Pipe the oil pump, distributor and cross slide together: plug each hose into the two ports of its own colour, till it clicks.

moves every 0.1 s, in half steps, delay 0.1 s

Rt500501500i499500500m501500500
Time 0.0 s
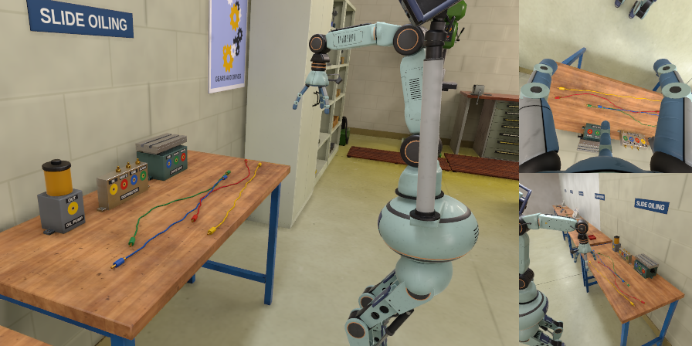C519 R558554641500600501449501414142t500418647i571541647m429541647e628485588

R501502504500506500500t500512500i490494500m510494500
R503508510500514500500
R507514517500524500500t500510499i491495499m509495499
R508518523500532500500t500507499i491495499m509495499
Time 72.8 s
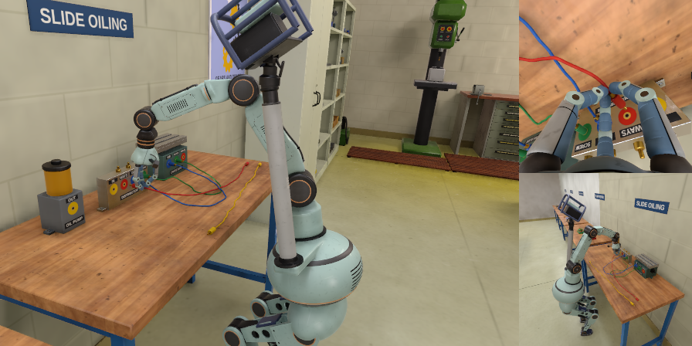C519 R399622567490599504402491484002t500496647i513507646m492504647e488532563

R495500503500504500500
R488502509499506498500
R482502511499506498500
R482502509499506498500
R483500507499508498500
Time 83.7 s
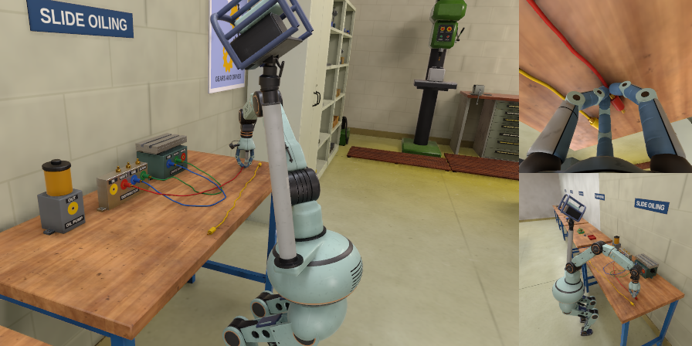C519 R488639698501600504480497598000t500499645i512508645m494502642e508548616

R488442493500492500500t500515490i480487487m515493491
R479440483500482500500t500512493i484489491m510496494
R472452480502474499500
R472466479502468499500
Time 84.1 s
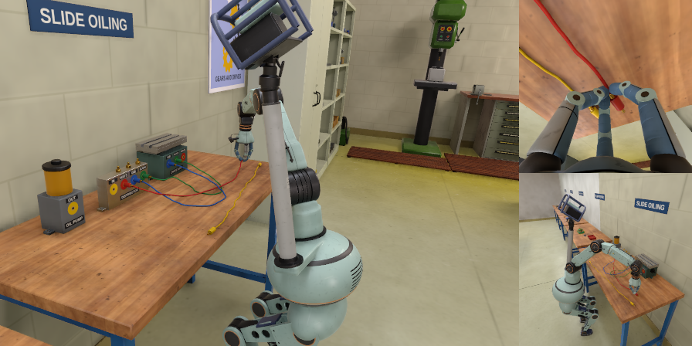C519 R485629696501600504474497597000t500498646i512508646m493502643e508545613

R469472475501466502500
R464474474501464502500
R462476473502464499500
R462480473502466499500
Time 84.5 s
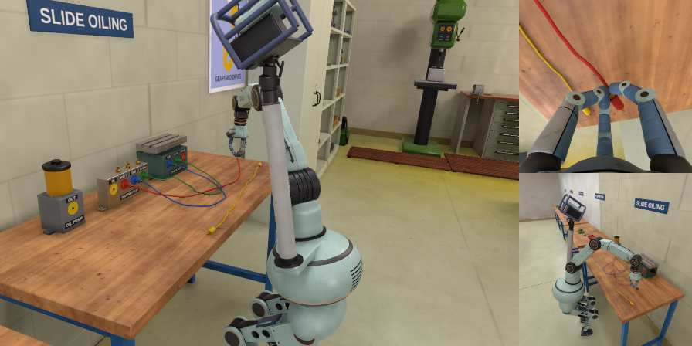C519 R478622691499600505451495587000t500498646i512508646m493502643e507541608

R464482472501466502500
R464482472501464502500
R464484472502466499500
R464486472502464499500
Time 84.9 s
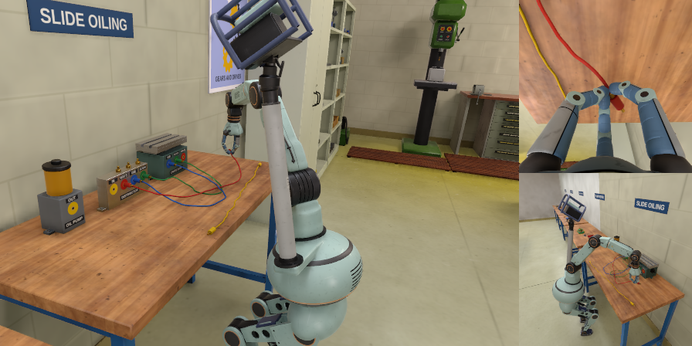C519 R470618685498600506430494571000t500498646i512508646m493502643e505538603

R464488474501466502500
R464490474501466502500
R462494473501464502500
R461496471501464502500
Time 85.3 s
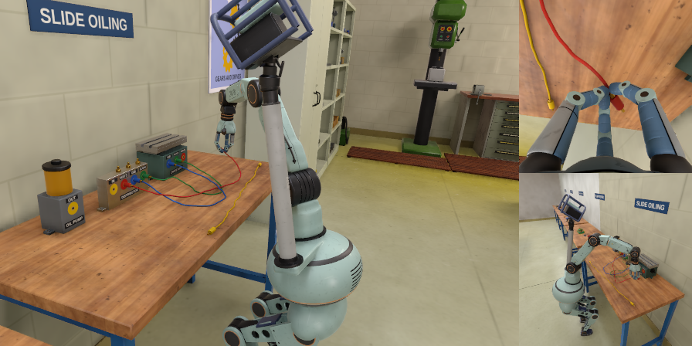C519 R462615679496600506414493550000t500498646i512508646m493502643e504537599

R464498472501466502500
R464500474502466501500
R464502472502464501500
R463504470501464502500
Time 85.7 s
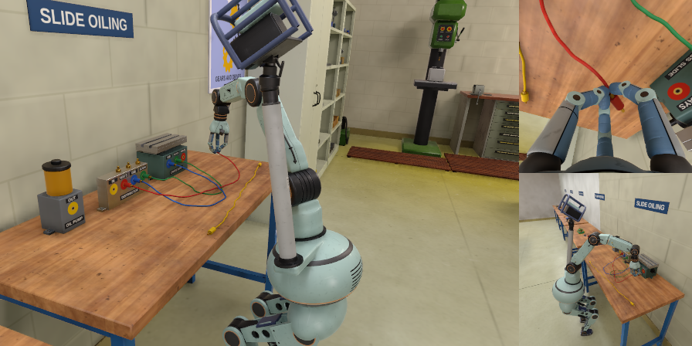C519 R454615674493600506404492525000t500498646i512508646m493502643e502536597

R464504474501464502500
R463504477501466502500
R460510482501468502500
R459516484501470502500
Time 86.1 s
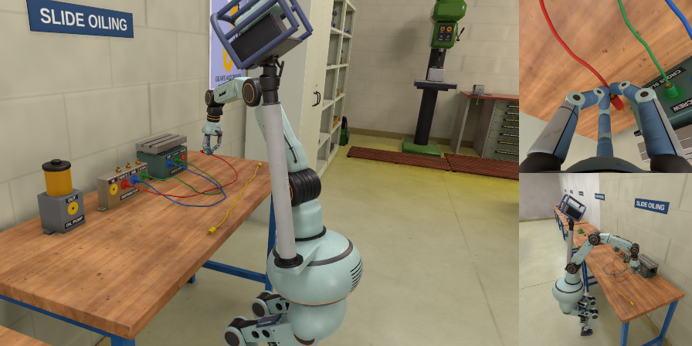C519 R446616668491599505400491499000t500498646i512508646m493502643e500536595

R457526495501482502500
R457532503
R472524505
R490508501500500500500
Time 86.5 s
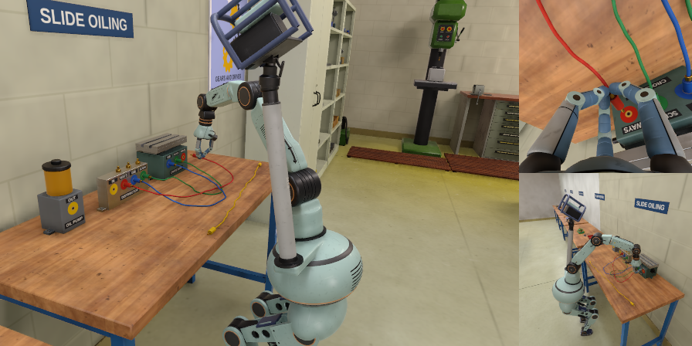C519 R436621666490599503402490484000t500498646i512508646m493502643e495540597

hold
hold
R489502507499500496500
R480502509498498492500
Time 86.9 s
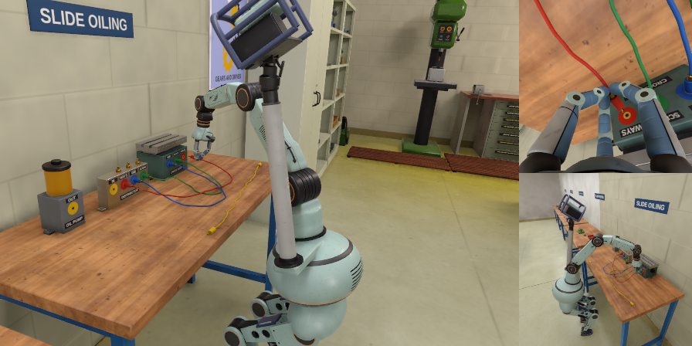C519 R435622666490599503402490484000t500498646i512508646m493502643e494541598

R474502511498498492500
R476500510498500492500
R481502507499500496500
R487504505
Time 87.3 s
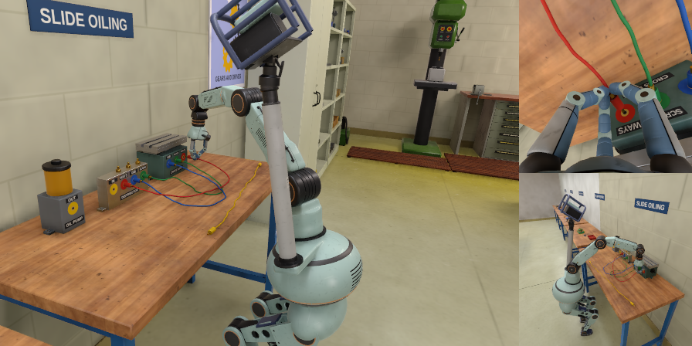C519 R430622668495600502401496484000t500498646i512508646m493502643e489547602

R493504504
R493504504
R493506504
R493506504
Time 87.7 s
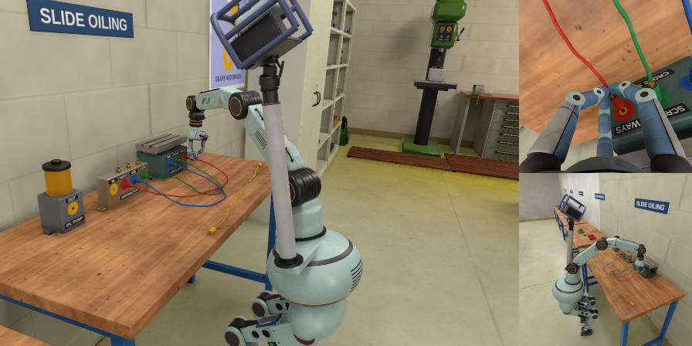C519 R428623669496600502401496483000t500498646i512508646m493502643e487550603

R493502504
R492498502
R492496502t500515491i481488488m513495492
R494498502t500517489i479487486m515494490
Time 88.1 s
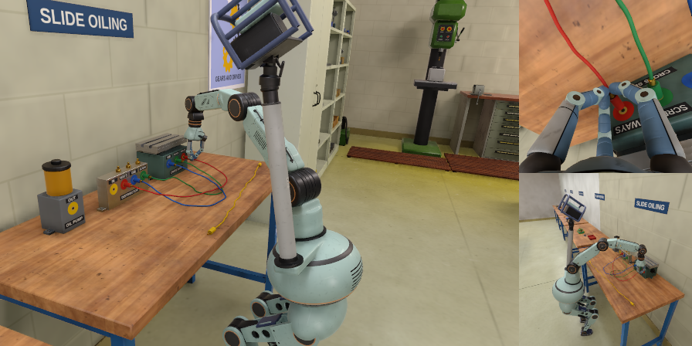C519 R427624670496600502401496483000t500498646i512508646m494501643e486551604

Rt500518488i477486484m517493489
hold
R496498501501500502500t500521485i474484480m520491485
R496498499504500515500t500524482i471482476m523489481
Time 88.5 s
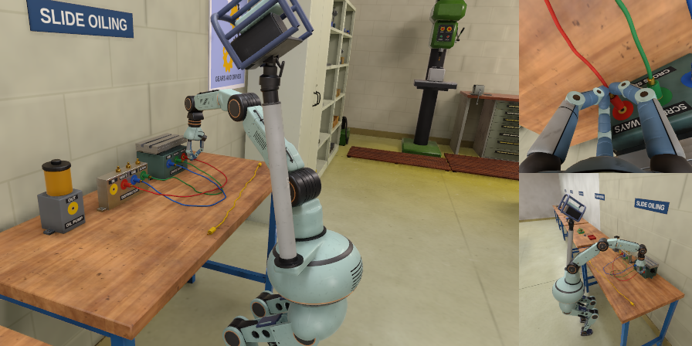C519 R427623670496600502401496483000t500498646i512507646m494501643e486552604

R498500499510500529500i470482476m524489481
R501500498511500534500t500524482
R499498498512500536500
R498498501514500536500t500525482
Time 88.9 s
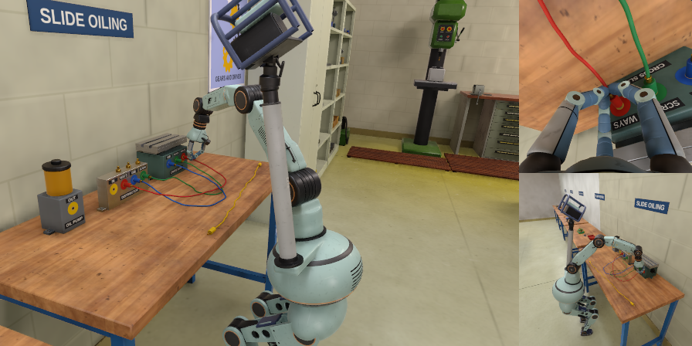C519 R426623670476597508404477482000t500498646i511507646m493501643e492543600

R496500501514500536500
R494500502512500536500
R492498502511502534500
R485498506508502523500
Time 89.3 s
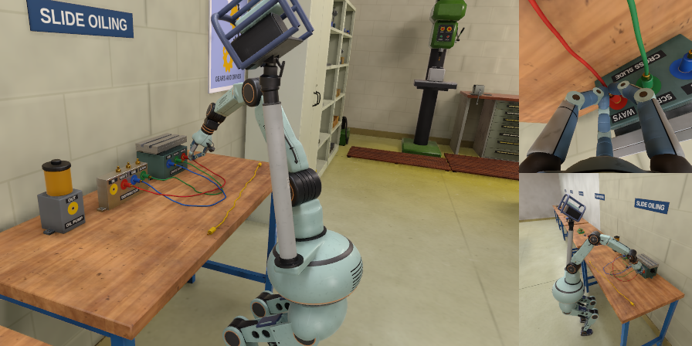C519 R426623670452587516413456479000t500497646i511506646m494500643e500536594

R477496508t500525482m523490482
R471496508t500522485i475486481m520492486
R469494508t500519488i480489486m516495490
R466494511t500518490i482492489m513497493
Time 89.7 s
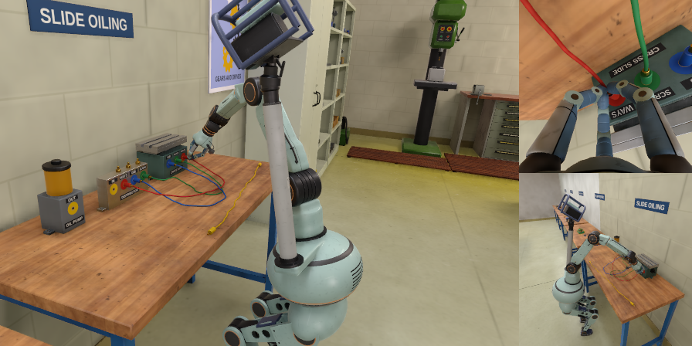C519 R424623670448583518415451479001t500494647i512503646m493499643e501535594

R462496512t500520489i480493488m514497492
R466496511t500523487i478494487m514496491
Rt500526485i474497487m515498492
Ri473498487m516499491
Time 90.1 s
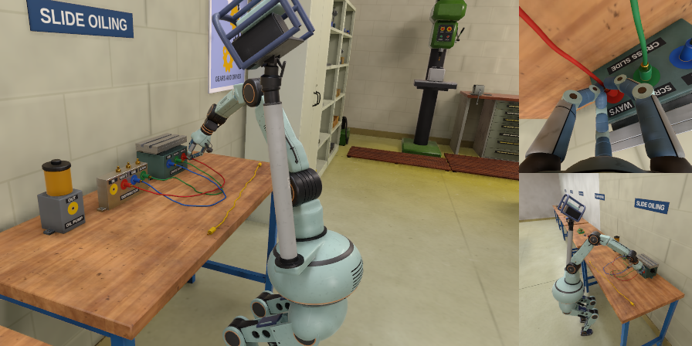C519 R422622671448584518415452479008t500490649i517496644m493496641e499536595

R474500505t500527484i472498486m517498490
R476500504i473496486m517497490
R488504501t500519488i478499490m511501494
R499506498t500501495i491506497m498508501
R507506494t500490498i501512502m489513505
R511504493t500488498i503512502m489513505
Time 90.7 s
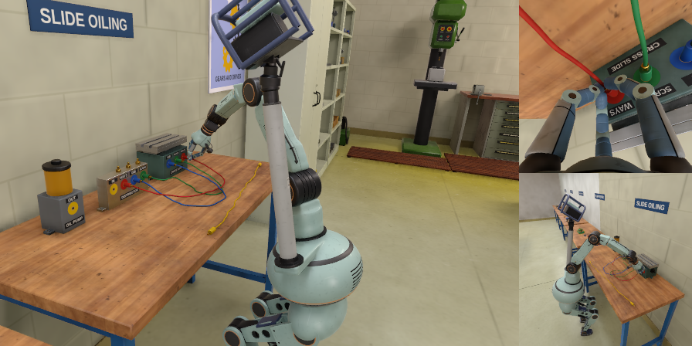C519 R423623671447583518416451479008t500490648i517497644m492497641e500535594

R509498496t500489500i505511503m490513506
R507492496499500498500t500496500i502506502m495506502
R513476493498500492500m498502500
R519458485494498485500t500501500i499500500
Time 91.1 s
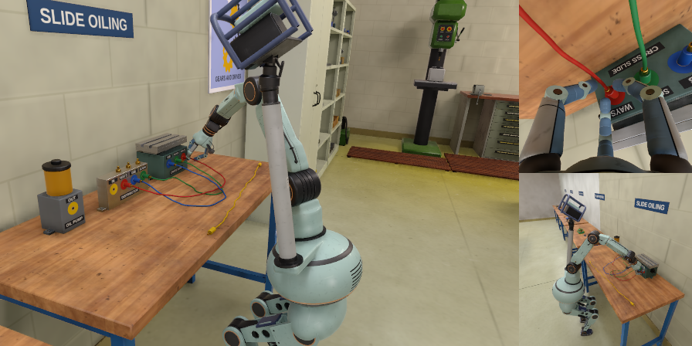C519 R425622670447583518416451479028t500477647i520510647m481511647e501534593

R527456460495488483500
R530468432498478484500
R530480411500470485500
R530492403501466487500
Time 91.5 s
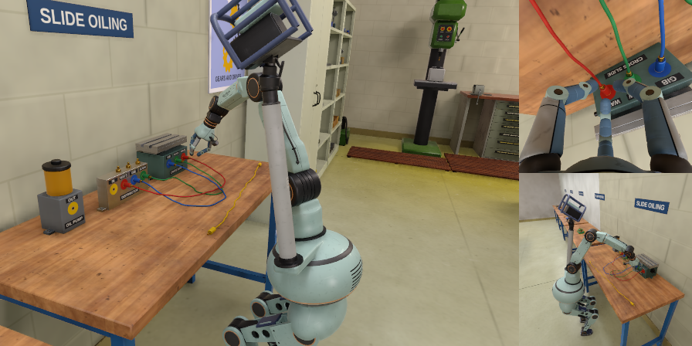C519 R430614662455589512413460472028t500478647i519511647m481511646e505529586

R529496399499466490500
R527496400500468492500
R529496397499466490500
R529498399499466490500
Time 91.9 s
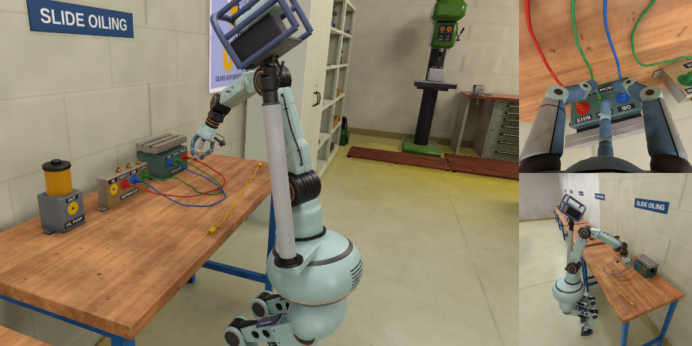C519 R437613640460592503419467451028t500478647i519511647m481511646e512523575

R529500399499466490500
R527500400499468490500
R527502398499470490500
R528504402498472492500
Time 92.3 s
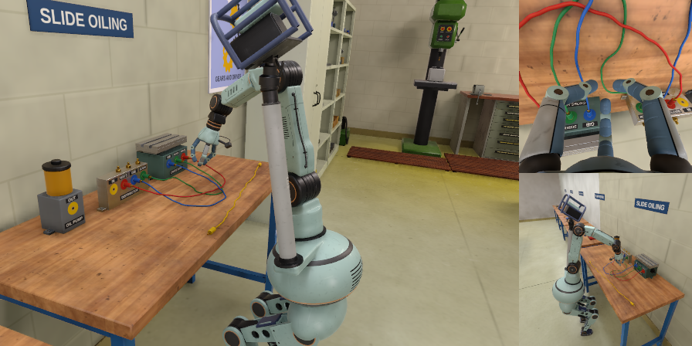C519 R443613617468595495431473433028t500478647i519510647m481511646e520519564

R530504401498472492500
R529506399500472492500
R527506404502470491500
R526506408504468493500
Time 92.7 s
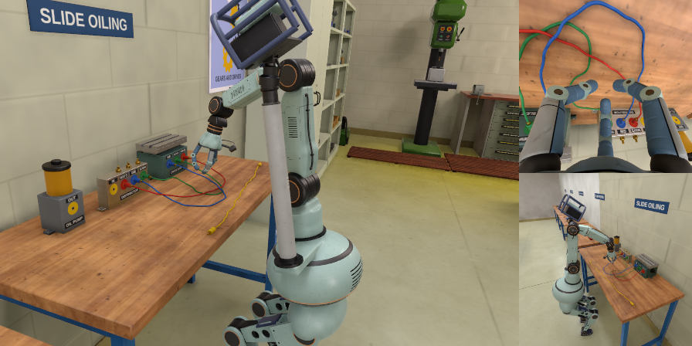C519 R449614596475596489445477420028t500478647i519510647m481511646e530517557

R524508411504468493500
R526510408507466494500m501500500
R528510408507464494500
R527510406507464494500
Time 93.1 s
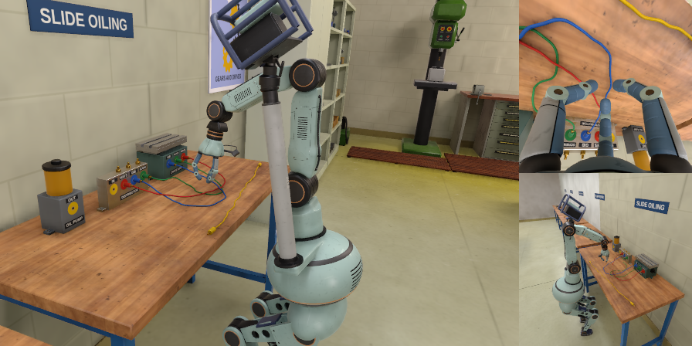C519 R455616576483598489465484408028t500478647i519510647m481511646e540516556

R526512402506466492500
R527514400506466492500
R528514402507466494500
R528514402505466495500
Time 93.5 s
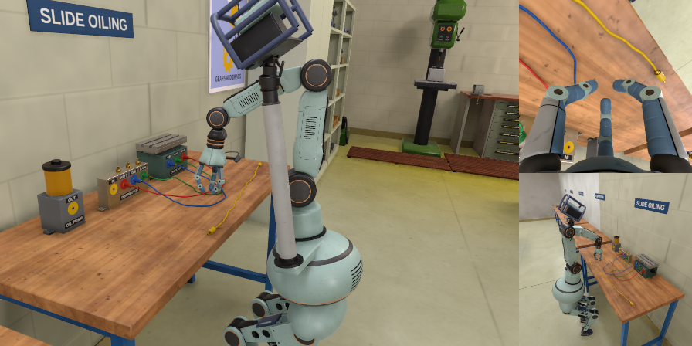C519 R461618554490599492490491401027t500478647i519510647m482511646e545517562

R527516400504468493500
R526516402504468493500
R523514415505472495500
R518510435503480495500
